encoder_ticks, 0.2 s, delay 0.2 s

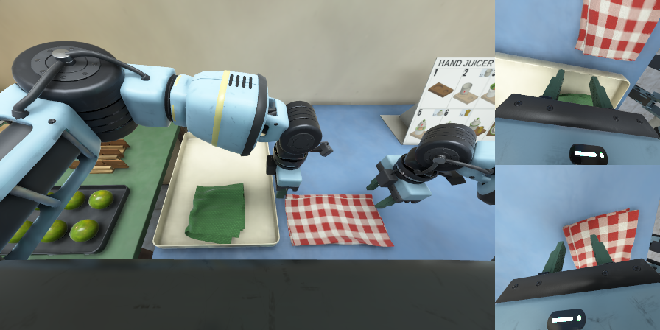R joints 111 77 -97 122 -98 81 -43, 398 -375 58, -1 -1 -100, -100 2 1, 48. L joints 125 -2 -104 92 98 -75 0, 413 -89 93, 0 0 -100, -100 3 0, 48. Torso joints 404. Base. Head 0 54. Camera 188 0 499, 59 0 -81, 0 -100 0
3312,2921,949,3436,936,2970,1559,48,3469,2024,863,3092,3158,1189,2053,48,404,0,0,2048,2049,2662

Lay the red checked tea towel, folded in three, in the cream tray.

3316,2927,953,3434,936,2974,1551,48,3434,1896,842,2951,3159,1205,2058,48,400,0,0,2048,2047,2662
